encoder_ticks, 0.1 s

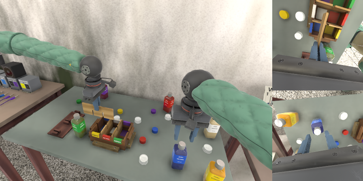R joints 11 107 0 125 110 -90 25, 520 -518 165, 0 0 -100, -15 99 0, 43. L joints 116 18 -101 111 -68 80 -2, 604 -121 141, 0 0 -100, -100 1 0, 3. Torso joints 459. Camera 135 -451 556, 83 24 -50, 29 -96 2
2175,3260,2050,3473,3295,1026,2330,43,3364,2253,903,3307,1272,2955,2024,3,459

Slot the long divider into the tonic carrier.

2175,3260,2049,3474,3295,1027,2331,43,3363,2199,913,3283,1279,2948,2054,0,460
